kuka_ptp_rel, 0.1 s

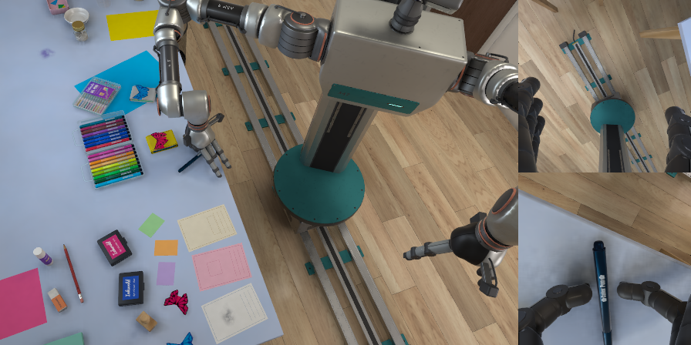R joints 98 103 -117 121 -99 72 139, 312 -478 5, 3 6 -100, 50 86 7, 23, tips 0 -21 129, 23 100 132, 0 19 130, -23 102 129. L joints 123 12 -122 45 -51 98 -63, 661 129 368, 0 0 -100, 0 -100 0, 126, tips 0 76 145, 23 -74 147, 0 -74 147, -23 -74 147. Torso joints 571. Base. Camera 1004 -279 1115, -52 0 -86, -19 98 11

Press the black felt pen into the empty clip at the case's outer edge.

R: GRIP(12.1)
